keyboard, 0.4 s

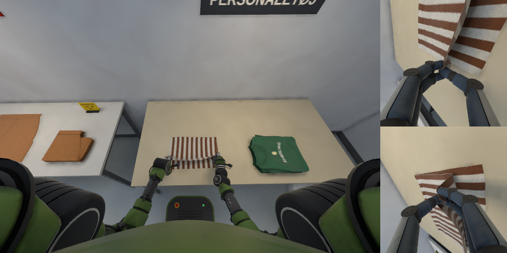R 192 953 335, 0 79 61, -14 60 -79, 0, tips 0 -7 143, 12 -2 144, -12 3 146. L -150 953 315, 0 74 67, 14 67 -73, 0, tips 0 1 141, 12 -6 145, -12 -2 143. Base. Head 0 57. Camera 1829, 0 84 54, 100 0 0

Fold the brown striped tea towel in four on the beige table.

R> d1 f4 s3 L> f4 s2
